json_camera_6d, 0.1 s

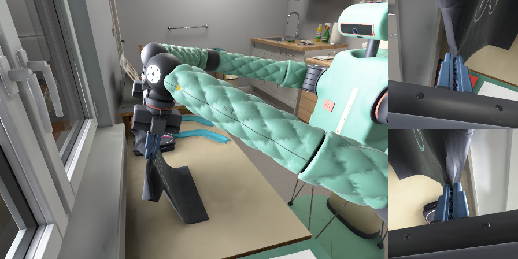R -170 -43 818, -22 90 38, -95 -10 -31, 3. L -112 62 601, -22 90 37, 95 11 31, 4. Base. Camera 577, -4 -89 -45
{"right": {"position": [-0.170, -0.043, 0.818], "rotation": [0.237, 0.431, -0.871, -0.945, -0.103, -0.309], "gripper": 0.003}, "left": {"position": [-0.112, 0.062, 0.601], "rotation": [-0.235, -0.423, 0.875, 0.946, 0.107, 0.306], "gripper": 0.004}, "base": [0.000, 0.000, 0.000]}

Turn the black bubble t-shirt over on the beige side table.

{"right": {"position": [-0.177, -0.069, 0.804], "rotation": [0.237, 0.428, -0.872, -0.932, -0.152, -0.328], "gripper": 0.002}, "left": {"position": [-0.118, 0.036, 0.586], "rotation": [-0.236, -0.427, 0.873, 0.933, 0.153, 0.327], "gripper": 0.003}, "base": [0.000, 0.000, 0.000]}
